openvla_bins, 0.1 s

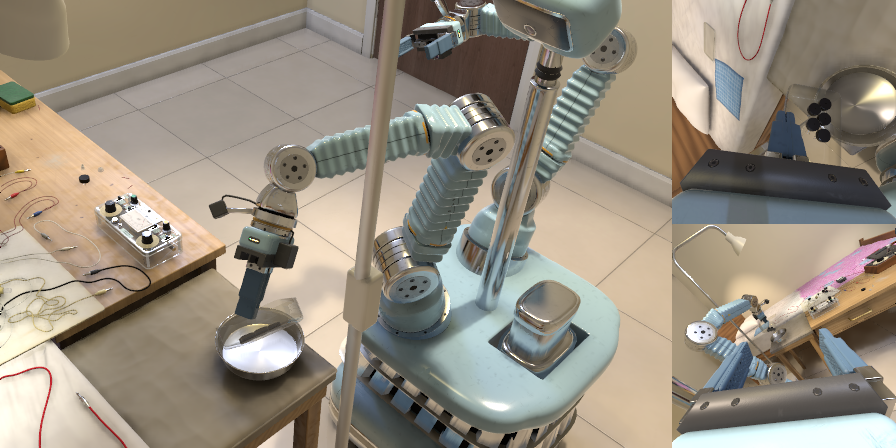R 158 -362 1576, -67 48 -57, -70 -13 71, 94. L -134 129 1132, -29 96 4, 32 5 95, 0. Camera 1568, 7 -78 -62

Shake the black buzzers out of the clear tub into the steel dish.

128 128 128 128 128 128 255 132 128 129 119 138 126 0
